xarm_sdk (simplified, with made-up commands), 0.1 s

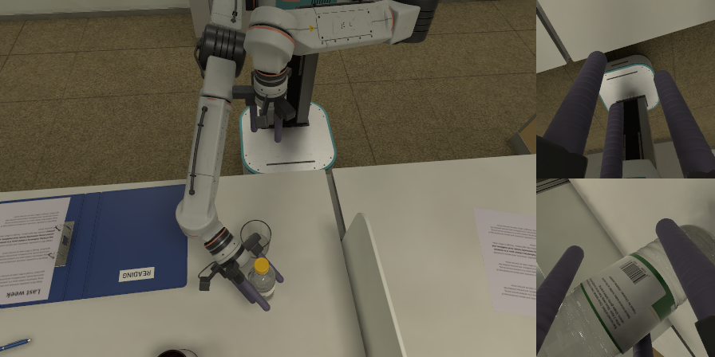R 939 -198 79, 63 58 -52, 1 -68 -74, 82. L 602 -160 278, 0 0 -100, -7 -100 0, 56. Camera 1116 -218 880, -53 6 -85, 9 100 1
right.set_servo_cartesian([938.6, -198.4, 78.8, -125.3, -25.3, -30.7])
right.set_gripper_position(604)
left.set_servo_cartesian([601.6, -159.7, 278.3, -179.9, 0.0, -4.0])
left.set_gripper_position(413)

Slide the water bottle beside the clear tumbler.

right.set_servo_cartesian([923.8, -246.8, 83.1, -125.1, -25.3, -29.3])
right.set_gripper_position(436)
left.set_servo_cartesian([600.5, -160.6, 278.9, -179.9, 0.1, -6.0])
